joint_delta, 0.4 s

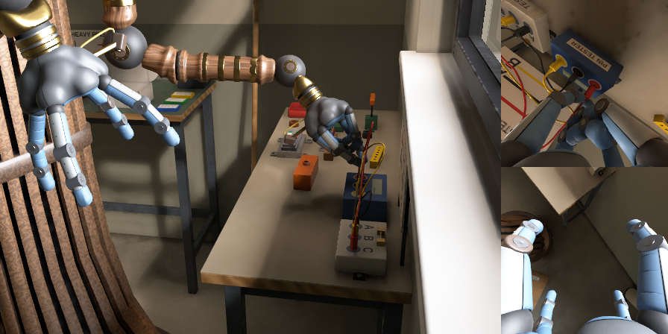R joints -15 -10 21 137 18 -111 65, 478 -226 1179, 27 21 -94, 49 -87 -5, 195, tips 0 -110 179, 109 0 179, 0 109 179, -109 0 179. L joints 33 -7 -1 93 31 -50 -43, 617 438 957, 72 -3 -70, -70 -4 -71, 0, tips 0 -27 137, 10 -2 178, 0 24 94, -10 -1 178. Torso joints 698. Camera 1108 -756 1507, -52 75 -40, 83 55 -4

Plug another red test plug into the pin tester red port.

R499503500498499499500500m500500500r500500500 L499504501468508524487500t500493485i485505491m500499512r514503491
